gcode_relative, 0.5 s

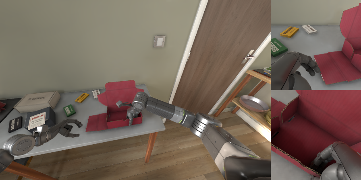R 452 -75 824, -37 19 -91, 93 2 -38, 0, tips 15 33 123, 23 47 123, 6 48 121, -10 42 56, -22 42 51. L 461 223 845, -2 -67 -74, -100 3 0, 42, tips 15 -18 124, 24 -75 125, 7 -75 125, -10 -40 66, -21 -39 60. Base. Head -14 37. Camera 98 -19 1389, 75 -19 -63, -24 -97 1

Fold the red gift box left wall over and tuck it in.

T1 G91 G1 X12.8 Y-0.6 Z44.1 A0.3 B6.7 C-0.1 S0.0
T1 M100 (thumb) -0.9 -5.4 3.9
T1 M100 (index) -0.3 -2.8 -0.1
T1 M100 (middle) 0.1 -2.8 -0.5
T1 M100 (ring) 0.5 1.1 -0.8
T2 G91 G1 X-0.1 Y2.2 Z-1.3 A0.0 B0.0 C0.0 S42.1
